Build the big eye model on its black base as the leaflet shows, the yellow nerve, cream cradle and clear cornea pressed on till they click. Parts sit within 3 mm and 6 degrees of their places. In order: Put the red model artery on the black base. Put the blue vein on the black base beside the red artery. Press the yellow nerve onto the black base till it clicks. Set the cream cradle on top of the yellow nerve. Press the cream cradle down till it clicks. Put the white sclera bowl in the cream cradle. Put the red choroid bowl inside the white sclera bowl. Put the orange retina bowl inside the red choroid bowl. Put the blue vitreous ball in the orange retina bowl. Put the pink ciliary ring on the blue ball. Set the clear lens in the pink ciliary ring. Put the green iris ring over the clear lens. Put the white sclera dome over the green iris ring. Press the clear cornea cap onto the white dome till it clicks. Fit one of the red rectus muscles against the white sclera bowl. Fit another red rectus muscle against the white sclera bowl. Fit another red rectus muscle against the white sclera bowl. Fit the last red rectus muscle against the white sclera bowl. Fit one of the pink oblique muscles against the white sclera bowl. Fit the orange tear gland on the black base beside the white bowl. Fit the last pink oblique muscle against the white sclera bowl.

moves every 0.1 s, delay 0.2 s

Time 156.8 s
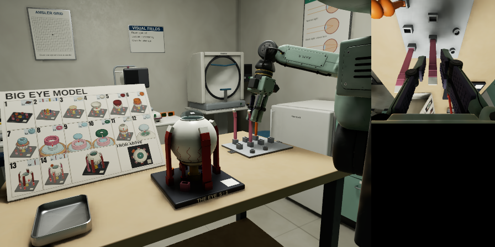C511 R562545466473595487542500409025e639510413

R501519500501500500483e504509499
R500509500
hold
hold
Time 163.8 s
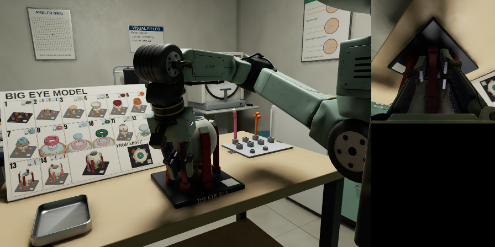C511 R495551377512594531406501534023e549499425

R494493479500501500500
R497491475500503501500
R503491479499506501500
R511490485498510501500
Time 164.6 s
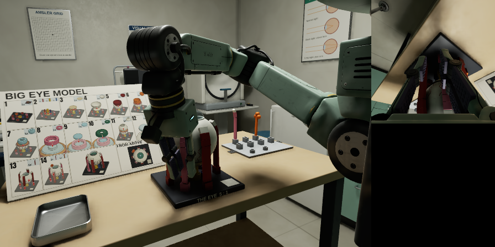C511 R499545366515595526414500550023e548492421

R555478523496544503500
R551481536497547503500
R544485546498547502500
R537488555499548502500
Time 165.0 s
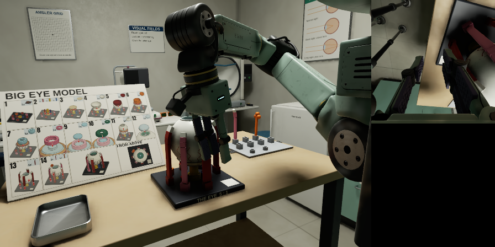C511 R522535373519598508461500592044e578488426

R531492560500547502500
R527495564500547502500
R526496566501547502500e559510483
R525496566502546502500
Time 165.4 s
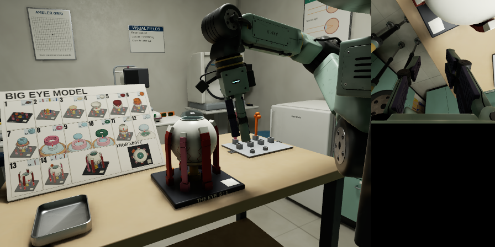C511 R535532392517598496519501598044e611492422

R525496568503547501500
R524496568503548501500
R523497567503547501500
R524497568504547501500
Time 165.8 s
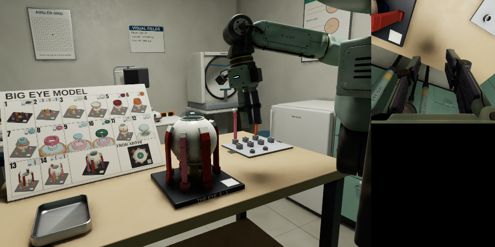C511 R547530421508599488580501560044e628493413

R524497569504547500500
R524497569504547500500
R524497568504547500500e499500501
R525497567505547499500e495506508
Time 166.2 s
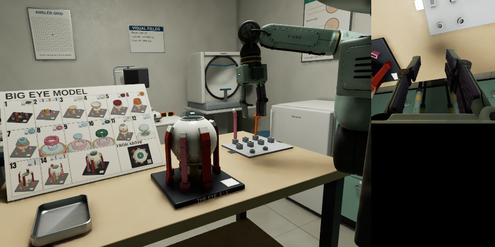C511 R557529448499599488600500498044e631489408

R524498567504547498500e489504510
R522499560503542498500
R519500552503536498500
R514501539503526498500
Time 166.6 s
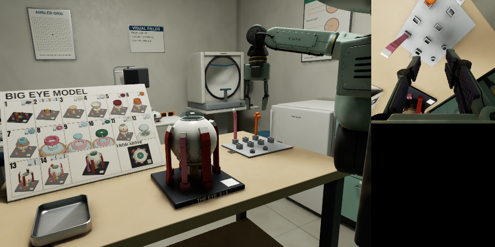C511 R568527474495600493579500439044e627491412

R511502529503519498500
R508502522502515499500
R507502518502513499500
R504501511
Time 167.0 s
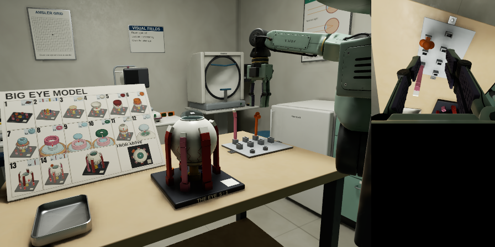C511 R572528485496600497559500419044e622490415

R501501504501502499500
hold
R500500500
R501501500
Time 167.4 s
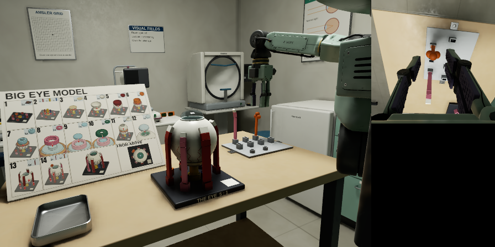C511 R574528489497600498551500414044e621490416

R501508500
R500516500500500501500
R500522500
R501523500
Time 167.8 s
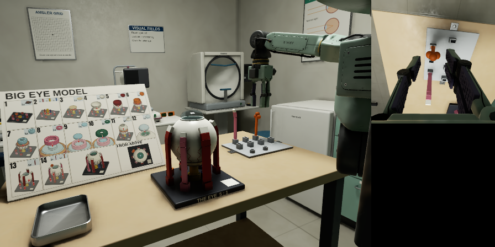C511 R574530489497600498551500414044e623492416

R501519500
R501514500500500500482
R500507500
hold
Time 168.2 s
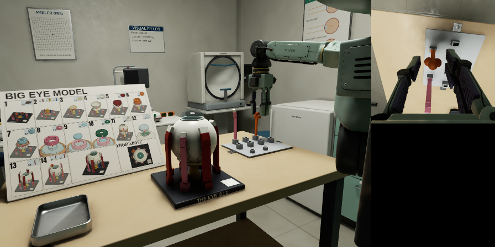C511 R574539489496600498551501414043e625495416

hold
hold
hold
R500498500500500500491
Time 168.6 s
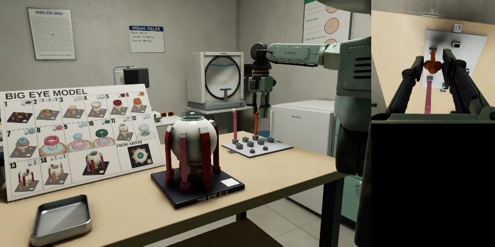C511 R574540489496600498551501414032e625495416

R500488500
R499476500
R497472497500498500500
R494476494500495500500
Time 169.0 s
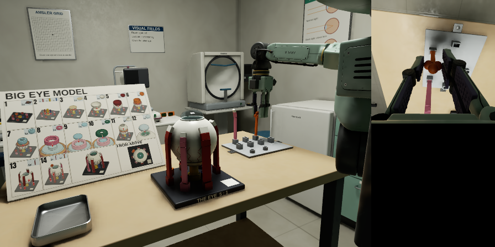C511 R574535489496600498551501414032e624493416

R489481489500491500500
R483485484500488500500
R472486473500480500500
R462487463500472500500
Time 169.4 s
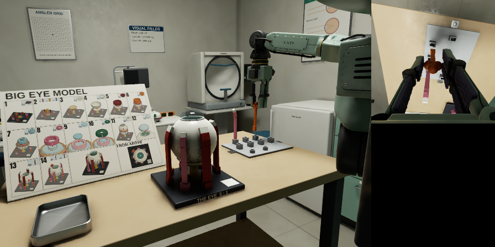C511 R571527486496600498559501419032e622489415

R452490456500466500500
R446494453500463500500
R444498453499462500500
R443501454499462500500
